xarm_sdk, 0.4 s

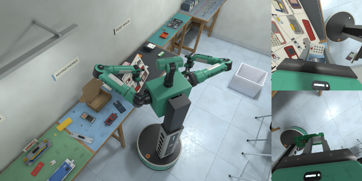R 416 -532 116, 0 0 -100, 12 -99 0, 32. L 414 117 214, 1 0 -100, -100 -8 -1, 52. Base. Camera -671 583 1622, 56 -24 -79, -41 -91 -2
right.set_servo_cartesian([415.6, -532.3, 116.1, -179.8, 0.1, 6.8])
right.set_gripper_position(244)
left.set_servo_cartesian([413.6, 117.3, 213.6, -179.2, -0.2, -85.7])
left.set_gripper_position(398)
base.move(0.0, 0.0, 0.0)

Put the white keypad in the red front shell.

right.set_servo_cartesian([415.0, -532.8, 115.9, -179.6, 0.1, 6.8])
right.set_gripper_position(233)
left.set_servo_cartesian([413.0, 116.7, 214.1, -179.2, -0.1, -85.7])
left.set_gripper_position(383)
base.move(-24.7, 57.4, 3.8)
